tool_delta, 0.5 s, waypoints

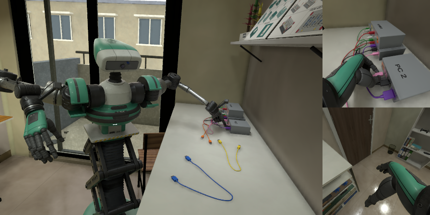R -329 353 649, 46 88 11, 20 1 -98, 96, tips 15 -12 123, 21 106 124, 4 106 125, -13 107 122, -28 104 102. L 481 531 1430, 59 80 -6, -8 -1 -100, 0, tips 15 -37 124, 16 -58 125, 7 -45 63, -10 -43 56, -22 -42 51. Base. Camera 568, 2 29 96, 100 -5 0

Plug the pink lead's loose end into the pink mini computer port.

R500500500501500500500 L505502504501500498500t505473488i506529486m500500500r500500499l500500500 B500500500
